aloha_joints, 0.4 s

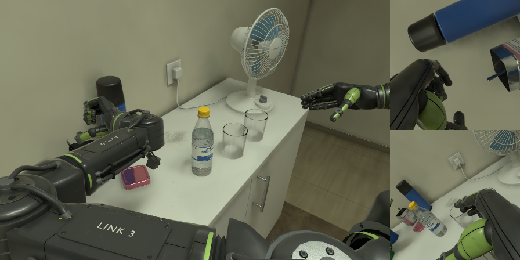R joints 122 43 -142 98 -137 -26 -45, 527 -74 236, -21 90 -37, 97 22 0, 93, tips 15 -7 125, 21 101 126, 4 100 125, -13 101 122, -28 99 105. L joints 93 70 -104 105 5 -77 24, 548 534 207, 14 95 -28, -99 12 -10, 30, tips 16 -16 107, 16 -78 108, 6 -44 74, -10 -40 66, -21 -39 59. Torso joints 379. Camera -72 346 585, 83 -13 -55, -15 -99 2
[1.628, 1.228, -1.807, 1.829, 0.093, -1.348, 0.411, 0.31, 0.016, -0.016, 0.107, 0.016, -0.078, 0.108, 0.006, -0.044, 0.074, -0.010, -0.040, 0.066, -0.021, -0.039, 0.059, 2.136, 0.755, -2.473, 1.717, -2.384, -0.451, -0.789, 0.97, 0.015, -0.007, 0.125, 0.021, 0.101, 0.126, 0.004, 0.100, 0.125, -0.013, 0.101, 0.122, -0.028, 0.099, 0.105, 0.379]

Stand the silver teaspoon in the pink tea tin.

[1.693, 1.378, -1.746, 2.053, 0.148, -1.440, 0.295, 0.31, 0.015, -0.017, 0.106, 0.016, -0.079, 0.107, 0.006, -0.044, 0.073, -0.010, -0.040, 0.066, -0.021, -0.039, 0.059, 2.134, 0.753, -2.473, 1.713, -2.384, -0.452, -0.788, 0.97, 0.015, -0.007, 0.125, 0.021, 0.101, 0.126, 0.004, 0.100, 0.126, -0.013, 0.101, 0.122, -0.028, 0.101, 0.104, 0.379]
